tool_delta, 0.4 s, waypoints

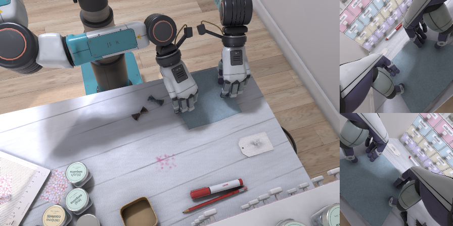R 70 639 395, 1 100 0, 56 0 -83, 32, tips 15 24 122, 21 71 123, 4 71 123, -12 71 120, -28 73 108. L 192 641 444, 0 100 0, -15 0 99, 32, tips 15 -24 122, 21 -71 123, 4 -71 123, -12 -72 120, -28 -73 108. Camera 1405, 4 88 48, 100 -5 0

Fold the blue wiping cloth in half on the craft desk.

R500500504500500500496t500504500i500497500m500497500r500495500l500495500 L500500504500500500497t500497500i500503500m500503500r500504500l500505500
